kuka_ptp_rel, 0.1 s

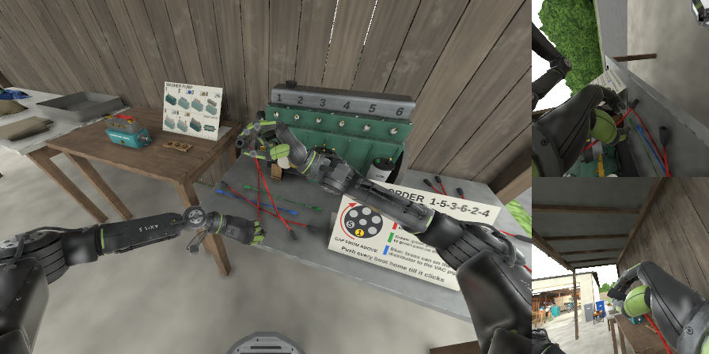R joints 60 39 -63 110 31 12 84, 455 45 469, -8 99 -11, 61 13 78, 14, tips 16 32 124, 23 61 125, 7 61 125, -10 42 56, -22 41 51. L joints 62 46 -92 100 -58 25 50, 457 37 114, 61 -48 -63, 61 79 -1, 34, tips 15 -22 124, 24 -71 125, 6 -71 125, -10 -40 66, -21 -39 59. Torso joints 398. Base. Head 0 41. Camera 107 0 675, 75 0 -66, 0 -100 0

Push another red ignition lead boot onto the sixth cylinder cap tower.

R: PTP_REL {A1 -0.52, A2 -1.93, A3 0.55, A4 -2.36, A5 -0.50, A6 3.42, A7 -0.71}
R: GRIP(0.0)
L: PTP_REL {A1 -0.18, A2 -0.69, A3 0.33, A4 -1.18, A5 0.36, A6 1.16, A7 -0.86}
L: GRIP(33.7)
